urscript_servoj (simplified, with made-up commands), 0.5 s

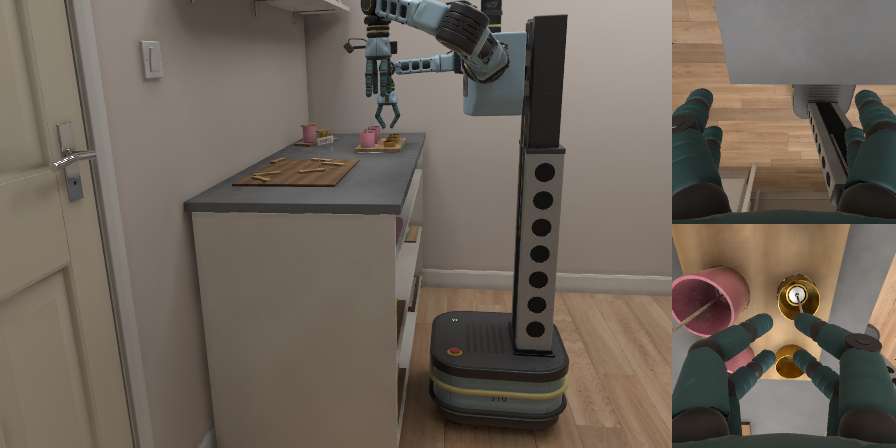R joints 80 87 -83 93 -90 87 2, 418 -508 919, 0 0 -100, -100 -6 0, 17, tips 18 -16 131, 19 16 132, -19 16 131, -19 -16 131. L joints 144 75 -117 124 -64 104 -41, 349 290 1095, 0 0 -100, 0 -100 0, 112, tips 19 66 131, 19 -66 131, -19 -66 131, -19 66 131. Torso joints 671. Base. Camera 151 1846 1171, 20 -94 -27, -98 -20 -4
right: servoj([1.3973, 1.5242, -1.4484, 1.6184, -1.5772, 1.5163, 0.0292])
right: rq_move(217)
right: set_thumb([0.018, -0.016, 0.131])
right: set_index([0.019, 0.016, 0.132])
right: set_middle([-0.019, 0.016, 0.131])
right: set_ring([-0.019, -0.016, 0.131])
left: servoj([2.5201, 1.3050, -2.0424, 2.1627, -1.1231, 1.8143, -0.7148])
left: rq_move(0)
left: set_thumb([0.019, 0.066, 0.131])
left: set_index([0.019, -0.066, 0.131])
left: set_middle([-0.019, -0.066, 0.131])
left: set_ring([-0.019, 0.066, 0.131])
set_torso([0.671])
set_base([0.000, 0.000, 0.0000])

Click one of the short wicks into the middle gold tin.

right: servoj([1.3754, 1.5272, -1.4619, 1.6181, -1.5783, 1.4822, 0.0262])
right: rq_move(216)
right: set_index([0.019, 0.016, 0.131])
left: servoj([2.5179, 1.2987, -2.0429, 2.1587, -1.1223, 1.8116, -0.7146])
set_base([0.000, 0.000, -0.0001])
